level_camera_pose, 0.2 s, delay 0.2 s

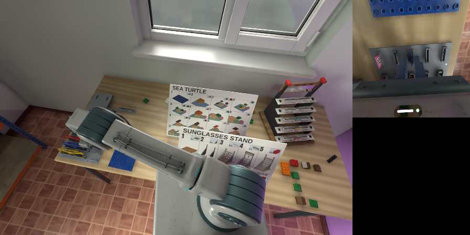R -420 845 370, 0 100 0, -18 0 -98, 14. Base. Head 0 57. Camera 871, 0 84 54, 100 0 0
R395711342500600500482500402014 B500500500 E500500

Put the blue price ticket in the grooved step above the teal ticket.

R395711342500600500482500402005 E499500
